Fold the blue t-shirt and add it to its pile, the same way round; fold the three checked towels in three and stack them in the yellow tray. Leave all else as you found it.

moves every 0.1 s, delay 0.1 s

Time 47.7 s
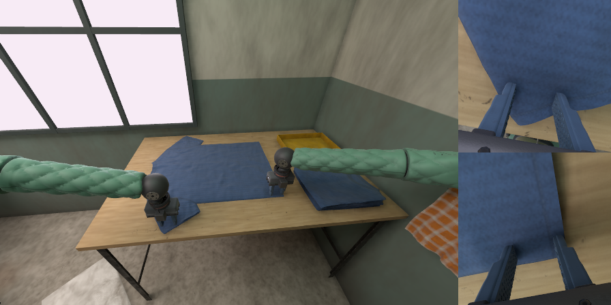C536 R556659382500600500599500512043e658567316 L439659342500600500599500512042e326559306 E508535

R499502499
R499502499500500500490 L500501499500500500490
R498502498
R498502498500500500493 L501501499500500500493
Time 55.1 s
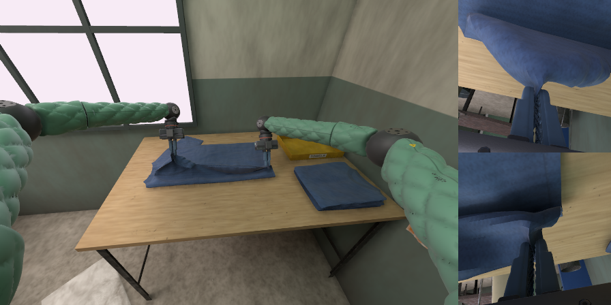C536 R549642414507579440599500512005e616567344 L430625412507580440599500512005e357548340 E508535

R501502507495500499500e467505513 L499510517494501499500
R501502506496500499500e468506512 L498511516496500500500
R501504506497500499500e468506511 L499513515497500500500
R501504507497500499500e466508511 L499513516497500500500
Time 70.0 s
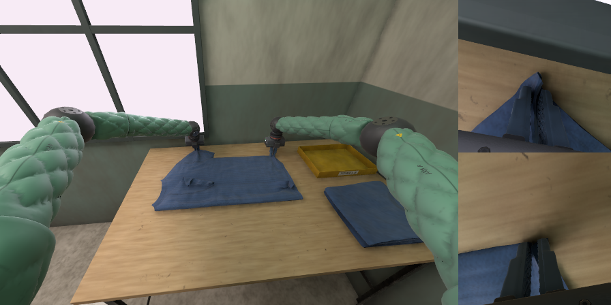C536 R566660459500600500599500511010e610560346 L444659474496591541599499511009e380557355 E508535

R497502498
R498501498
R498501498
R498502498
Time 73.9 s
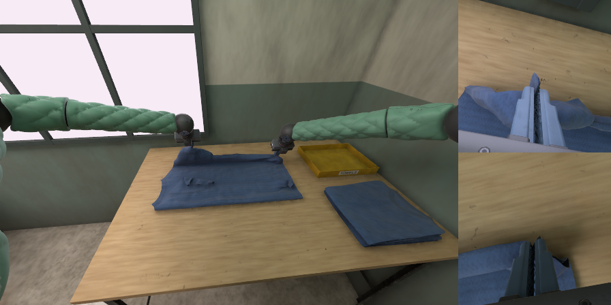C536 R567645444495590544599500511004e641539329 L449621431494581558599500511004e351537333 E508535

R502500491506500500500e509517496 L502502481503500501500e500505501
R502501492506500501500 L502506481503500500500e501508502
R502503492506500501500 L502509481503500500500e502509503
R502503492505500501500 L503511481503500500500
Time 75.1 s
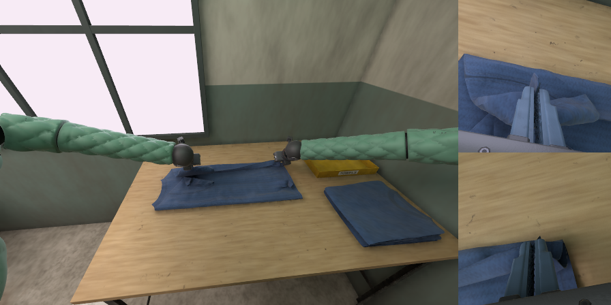C536 R569650435493576565599500511004e654551319 L451636408492573568599500511004e346546330 E508535

R501504492502500501500 L502514482
R501505492502500501500 L502514483e506508506
R502505493502499500500e499508501 L502515483501500501500e506507507
R502505493502500500500 L502515483
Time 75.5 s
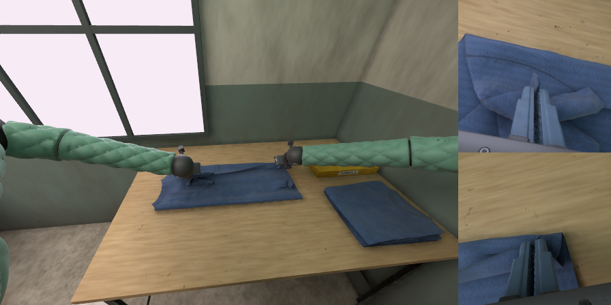C536 R570653432492574567599501511004e657555317 L452642402492572569599500512004e345550330 E508535

R502505493502500500500 L502515483
R501506493502500500500 L501514484
R501505493502500500500 L501513486
R501504495 L501509490
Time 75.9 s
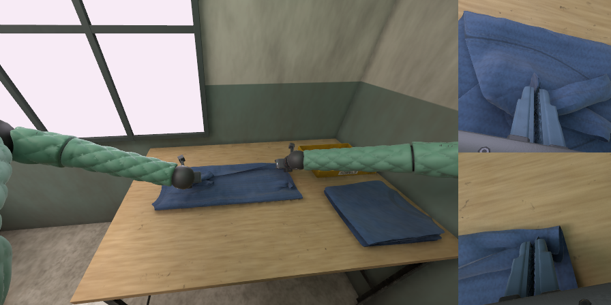C536 R570655430492571570599500511004e659558315 L452649395492571570599500512004e346554331 E508535

R501503496 L501506493
R501503497500500500500 Le506501505
R501502498
hold
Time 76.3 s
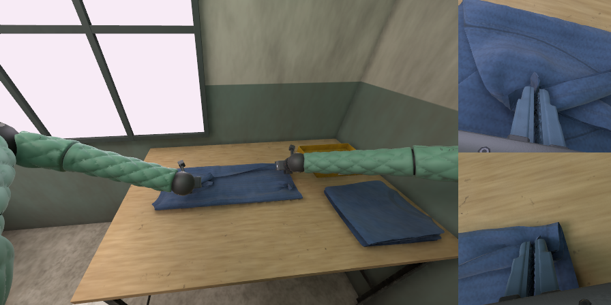C536 R570656429492570571599500511004e660560315 L453652392492571570599500512004e347556332 E508535

hold
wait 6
R501499496 L501498496501500500500
R502496493499500499500 L502498494
R502494491e499494502 L502497492
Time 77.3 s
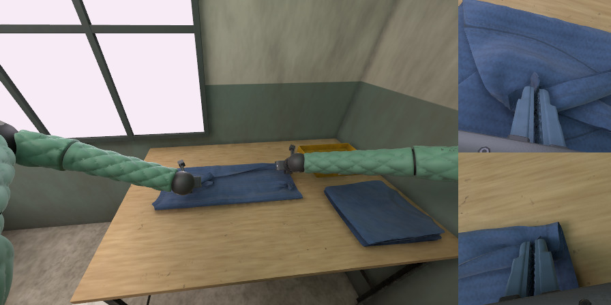C536 R570655429492570571599500511004e660560314 L453652392492571570599500512004e346556332 E508535

R501493491499500500500e500495502 L502497491
R501494492e498498501 L501497492
R501497493500500500516e498500502 L501498495500500500516
R500497496e498501503 L500497497
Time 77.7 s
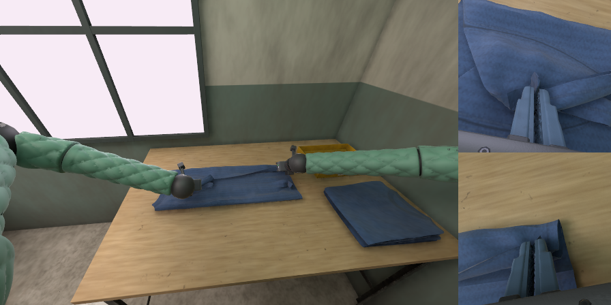C536 R571654425492571570599500511004e661558313 L453652389492571570599500511004e346557332 E508535

R500497498500500500526 L500497498501500500534
R501497498 L500497497
R501497497 L501498497500500500500
L501496498
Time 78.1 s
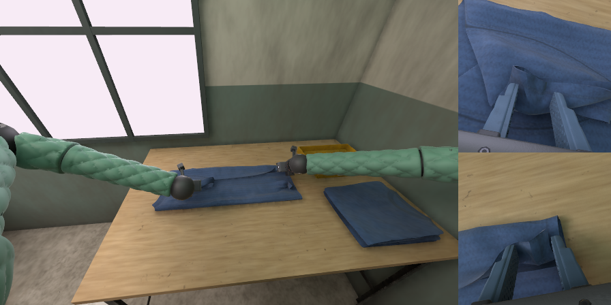C536 R571654424492571570599500511038e662558312 L453652388492570571599500512038e346557331 E508535

hold
hold
L500499499
hold
hold
L500499499
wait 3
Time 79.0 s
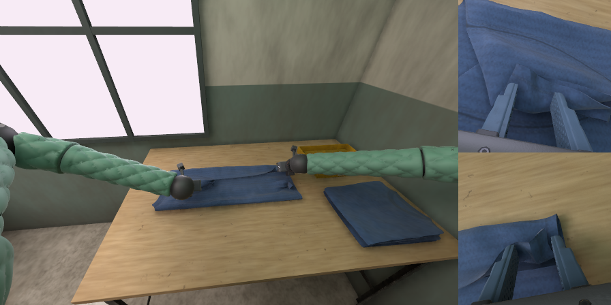C536 R571654424492571570599500511038e662558312 L453652388492570571599500512038e346557331 E508535

R500496497 L501496497
R501492495499499500500 L501493494499500500500
R501486492498499500500 L502488491498500500500
R501481489497500500500 L503483490497500500500
R501478486496500499500 L504479492495500500500e501486501
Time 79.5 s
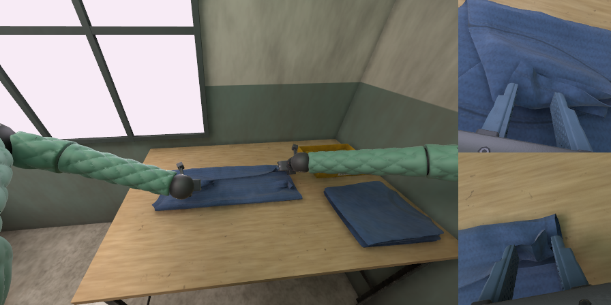C536 R571651422492572569599500512038e663555310 L454649386492571569599500512038e345556330 E508535

R502475485494500499500e499475499 L506476495493500499500e504483502
R502475483490500499500e496469501 L508473501490500499500e505480503
R503473483486500499500e494466502 L510470506486500499500e507477504
R503473481484500498500e493467502 L513469509485500499500e512476508
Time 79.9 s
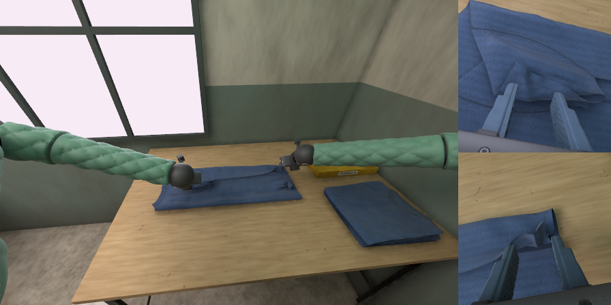C536 R572641417493578562599500512038e664545308 L456640385493578562599500511038e345549330 E508535

R504474480484500498500e493472501 L515468512485500498497e514477510
R504474480484500498500e494476501 L517468514484500498500e517478512
R504477479485500499497e494482501 L518470515484500498500e520482515
R504478478485500499500 L521472517486500498500
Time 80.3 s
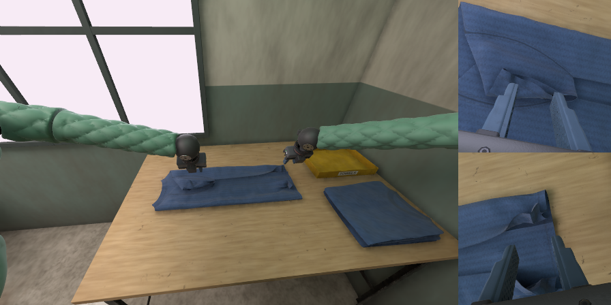C536 R574631409495590543599500512038e663532306 L462627390495590543599500511035e349539332 E508535

R504481477486500498500 L520477517487500499500
R503482476487500498500 L521479520488500499500
R503484476488500499500 L523480522488500499500
R504485474488500499500e498494499 L525482525488500499500e536495525
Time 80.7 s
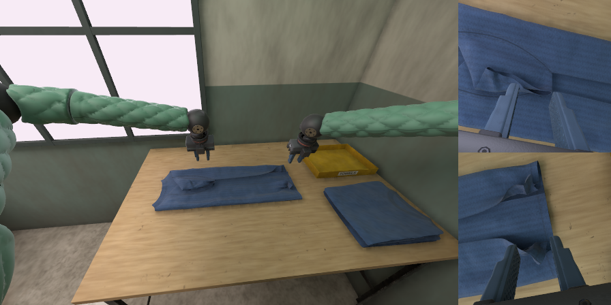C536 R575623399497597524599500512035e663526304 L470617398497597524599500511035e358533339 E508535

R505486474489500499500e498493499 L526483528489500499500e538496525
R504488476490500499500 L525486527491500499500e538501524
R503490477490500499500 L523488525492500499500e535505522
R502493482492500499500 L518491519493500499500e530505518
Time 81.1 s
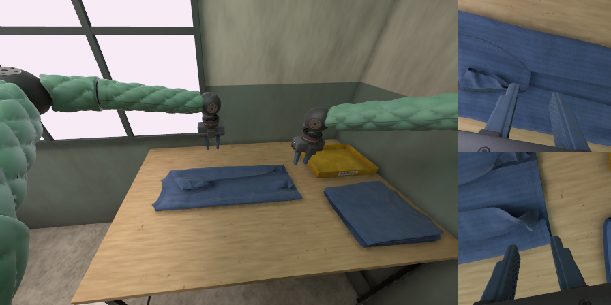C536 R577617389499600508599500512035e664522300 L481610410499600507599500511035e371530347 E508535

R501495488495500499500 L510495512496500499500
L504497505
L500498500500500500500
hold
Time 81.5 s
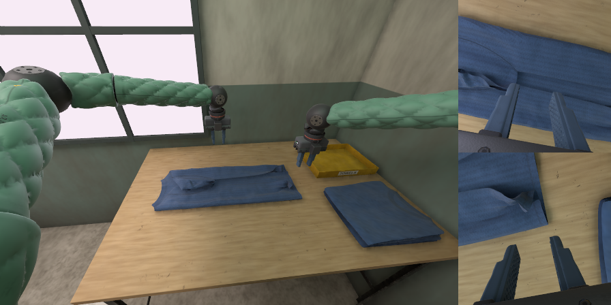C536 R578616384500600500599500512035e665521299 L486608416500600500599500511035e378530351 E508535

hold
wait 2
R499499499
R498499499
hold
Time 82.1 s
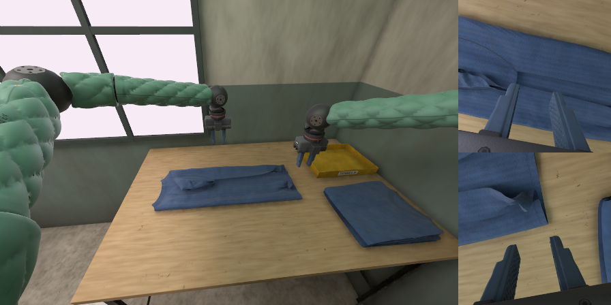C536 R578616384500600500599500512035e665521299 L486608416500600500599500511035e378530352 E508535

hold
L499499500
hold
L502499500
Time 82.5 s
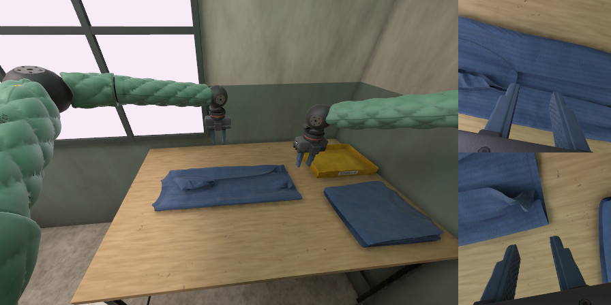C536 R577616384500600500599500512035e664521300 L486608416500600500599500511035e378530352 E508535

R500499498 L508498501
R500500498 L518499503
R500501498 L529501505
R500503498 L537503506e539505518
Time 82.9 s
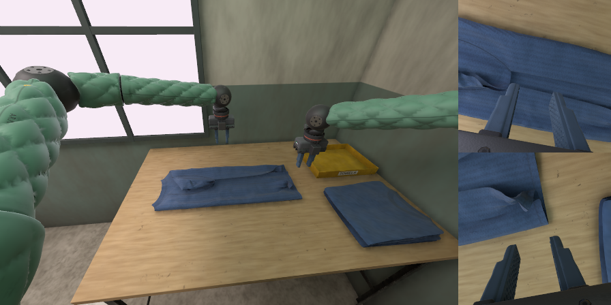C536 R578616384500600500599500512035e665521300 L492608418500600500599500511035e382531354 E508535

R500505498 L541505508e545505519
R499506497 L543506508e546508518
R499506497 L542507508e546512517
R499506497 L540508507e545512515
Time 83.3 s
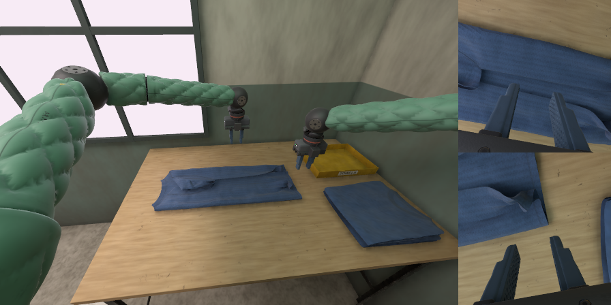C536 R577619383500600500599500512035e664522300 L509611421500600500599500511035e397531360 E508535

R499507497 L538509507e544512513
R499509497 L537511506
R499510497500501500500 L536512506
R499511497 L535512506
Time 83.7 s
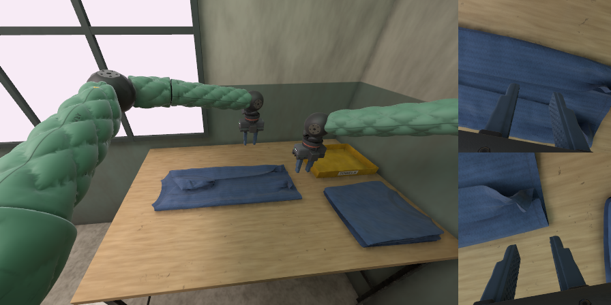C536 R578623382500600500599500512035e665524300 L526616425500600500599501511035e414535366 E508535

R499511497 L533513506e543517508
R499511497 L532514505e542516506
R498511498 L531514505
R498513497 L530515503
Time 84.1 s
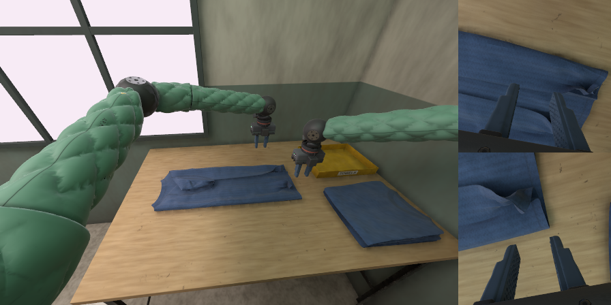C536 R577629381500600500599500511035e664526301 L541623428500600500599500511035e429539368 E508535

R499513497 L529516503
R500513497e496508508 L527515503
R499514497 L526517502
R499515497 L525518501e538521499
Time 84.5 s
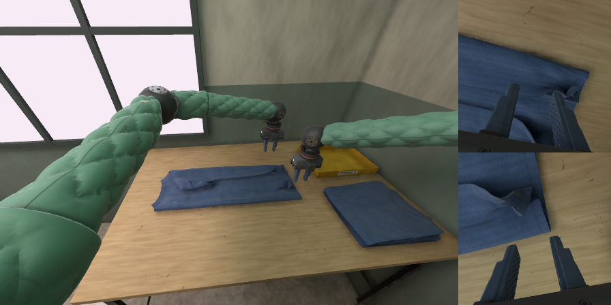C536 R577635380500600500599500511035e664529302 L553630430500600500599500511035e442546370 E508535

R499517497 L524521501e538523498
R499519497e502527506 L522523501e537525498
R499521497e504533505 L521525501e535528497
R500522496e501526506 L519526501e534528495
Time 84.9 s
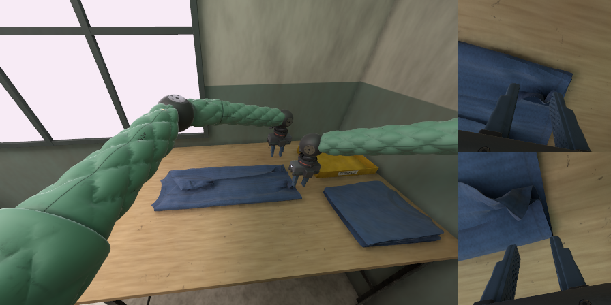C536 R577644379500600500599500511035e664534304 L564640431500600500599500511035e455552369 E508535

R499520497e496515508 L516525501e533528494
R498516497 L511520501e527524494
R498509498 L507512499
R499504499 L503505499
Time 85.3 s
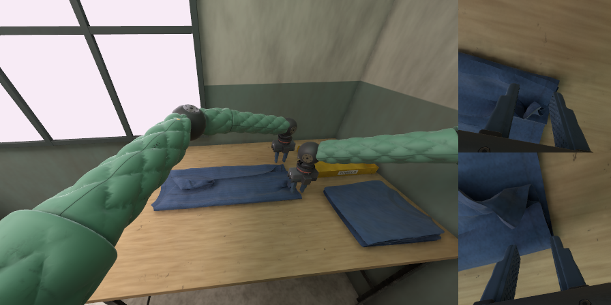C536 R577652378500600500599500511035e664541305 L570650432500600500599500511035e464560368 E508535

hold
R499499499 L500499499
hold
hold
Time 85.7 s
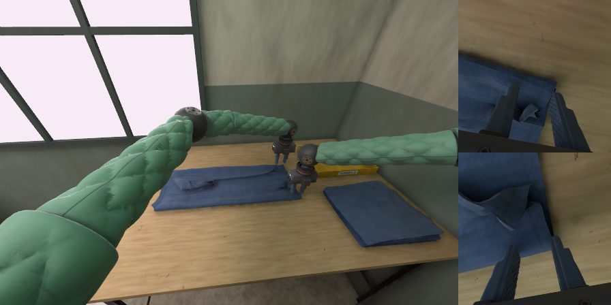C536 R577653378500600500599500511035e664541305 L571652432500600500599500511035e465561368 E508535

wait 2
L498498499
hold
R498498499
hold
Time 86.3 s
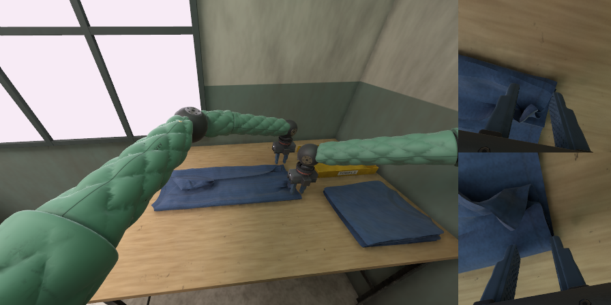C536 R577653378500600500599500511035e664541305 L571652432500600500599500511035e465561368 E508535

R499498499
hold
R499501498 L498500499
R498504498 L498504498
R496508497501500500500 L497509498
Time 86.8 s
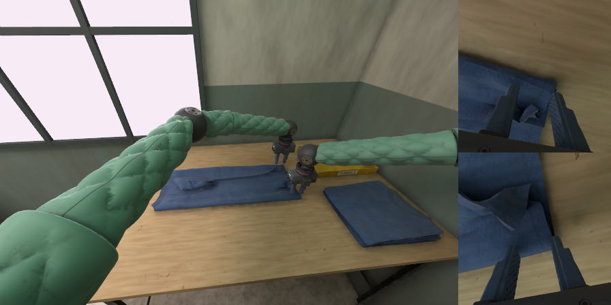C536 R577654378500600500599500511035e664541306 L570652432500600500599500511035e465561368 E508535

R496510497 L496512498
R497509497 L496511498
R498505499 L497506498
R498502499 L498502498
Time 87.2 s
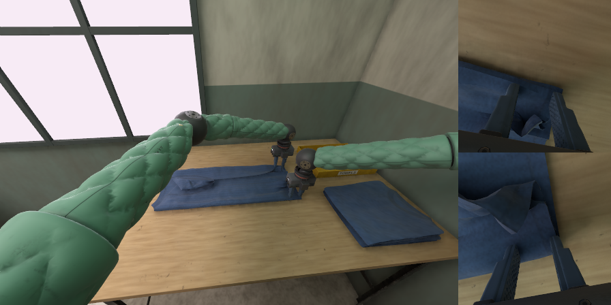C536 R576658377500600500599500511035e664544306 L570658431500600500599500511035e465564368 E508535

hold
hold
hold
R499499499 L499499499
R499500499 L499500499
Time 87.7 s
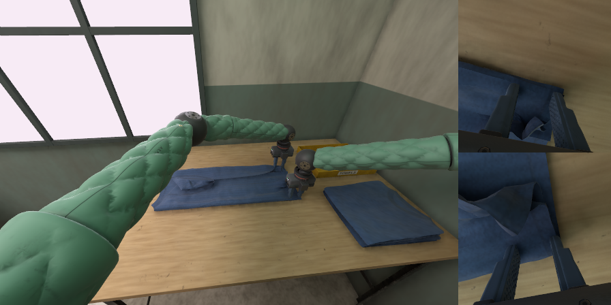C536 R576658378500600501599500511035e663544307 L569658431500600500599500511035e465565368 E508535

R499501499 L499501499
R499502499 L499502499
R499502499 L499502499
L499502499
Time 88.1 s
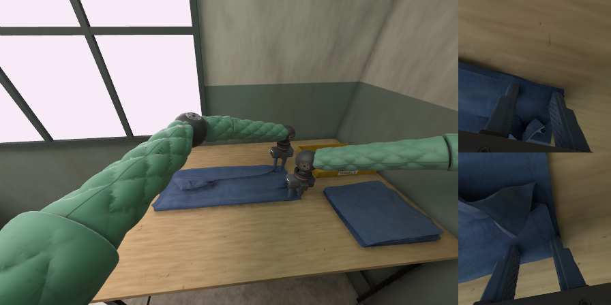C536 R576659378500600501599500511035e663545307 L570659431500600500599500511035e465566368 E508535

R499502499500500500494 L498502499500500499494
R498502499
R497501498500500500490 L497501499500500500490
R496502498 L496501499
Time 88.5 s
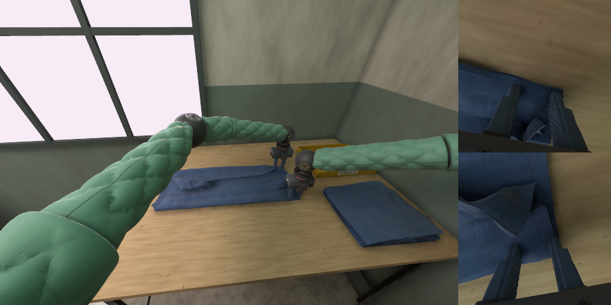C536 R576659378500600501599500511026e663545308 L569660432501600500599499511026e465567368 E508535

R497502499500500500494 L496502499500500500494
R496501498 L496502499
R496501498499500500495 L496501499500500500494
R496502499 L496501499
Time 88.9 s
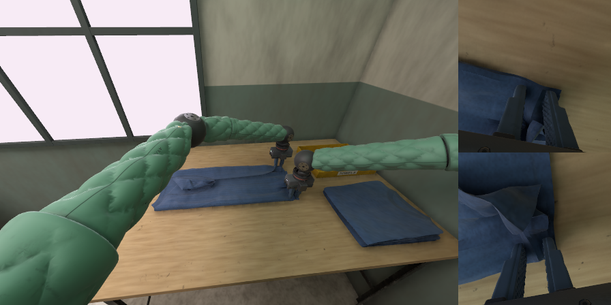C536 R575659378500600501599500511017e663545308 L569660432501600500599499511016e464566369 E508535

R497501499500499500494 L496501499500500500494
R496501498 L495501499
R496501498500500500495 L495501499500500500495
R494501498500500500495 L494501499500499500495
